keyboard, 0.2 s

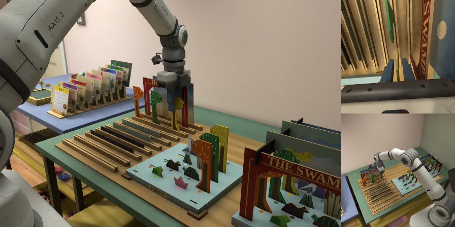R 9 307 913, 0 100 0, 68 -1 73, 19. Base. Camera 411, 0 34 94, 100 1 0

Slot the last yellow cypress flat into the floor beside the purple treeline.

> x19
